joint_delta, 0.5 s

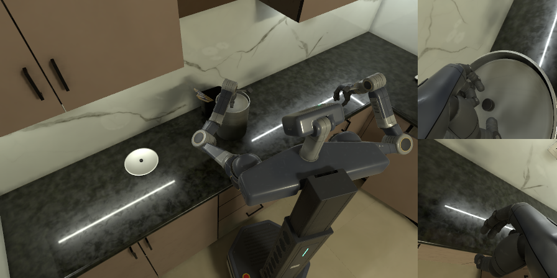R joints 87 86 -44 102 87 -100 12, 398 -414 339, 0 0 -100, 100 0 0, 32, tips 15 23 124, 24 71 126, 7 70 125, -10 40 66, -21 39 59. L joints 18 80 -57 65 55 -78 15, 656 72 228, 0 0 -100, -92 38 0, 29, tips 16 -16 107, 16 -78 108, 7 -43 74, -10 -40 65, -22 -40 58. Torso joints 562. Base. Camera -465 487 1321, 63 -15 -77, -26 -97 -2

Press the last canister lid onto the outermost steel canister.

R500500500500500500500501t500500500i500500500r500500500l500500500 L494523514490509481496501t500500500i500500500m500500500r500500501l500500501 B500500500
